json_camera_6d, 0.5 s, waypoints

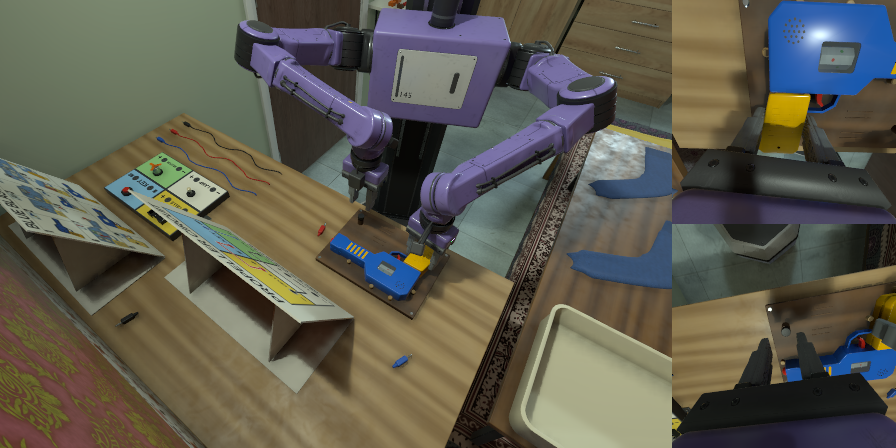R 65 -59 835, -1 63 78, 82 44 -36, 36. L 205 75 791, 0 63 78, -71 -54 44, 53. Base. Camera 707, 1 -63 -78
{"right": {"position": [0.065, -0.059, 0.835], "rotation": [0.569, -0.635, 0.522, 0.823, 0.444, -0.356], "gripper": 0.036}, "left": {"position": [0.205, 0.075, 0.791], "rotation": [-0.700, 0.554, -0.451, -0.715, -0.544, 0.440], "gripper": 0.053}, "base": [0.000, 0.000, 0.000]}

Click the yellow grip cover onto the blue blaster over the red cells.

{"right": {"position": [0.065, -0.059, 0.835], "rotation": [0.569, -0.635, 0.522, 0.823, 0.444, -0.356], "gripper": 0.036}, "left": {"position": [0.205, 0.080, 0.798], "rotation": [-0.700, 0.554, -0.452, -0.714, -0.544, 0.441], "gripper": 0.041}, "base": [0.000, 0.000, 0.000]}
